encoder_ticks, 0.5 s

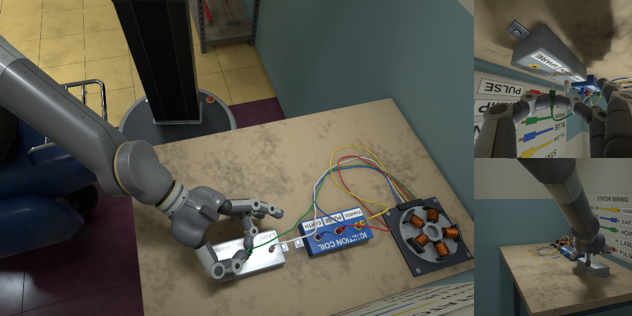R joints 36 90 58 93 -34 3 -153, 716 259 83, 41 72 -56, -88 48 -2, 4, tips 0 -15 158, 30 91 178, 0 11 161, -30 91 178. Torso joints 882. Camera 824 208 674, -47 6 -88, 5 100 4
2458,3069,2704,3108,1664,2087,312,4,0,-15,158,30,91,178,0,11,161,-30,91,178,882

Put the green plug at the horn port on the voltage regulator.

2455,3102,2706,3088,1654,2092,307,0,0,-4,151,30,93,176,0,-7,150,-30,94,177,882
